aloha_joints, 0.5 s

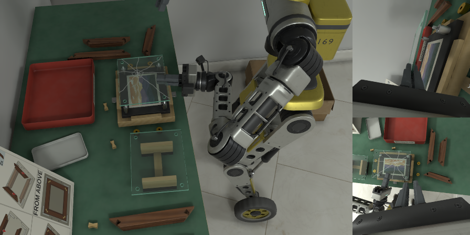R joints 119 36 -93 113 -81 80 -127, 425 -68 1129, 35 17 -92, 43 -90 0, 13. L joints 47 35 -101 125 -49 -92 7, 427 82 946, 100 -6 0, 0 -1 -100, 4. Torso joints 417. Base. Camera 373 918 1834, 0 -61 -80, -100 0 0
[0.827, 0.617, -1.756, 2.173, -0.850, -1.610, 0.124, 0.03, 2.082, 0.621, -1.626, 1.970, -1.413, 1.390, -2.210, 0.12, 0.417, 0.000, 0.000, 0.000]

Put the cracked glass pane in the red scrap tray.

[0.946, 0.627, -1.645, 2.202, -0.613, -1.550, 0.059, 0.00, 2.081, 0.622, -1.627, 1.971, -1.415, 1.388, -2.209, 0.12, 0.417, 0.000, 0.000, 0.000]
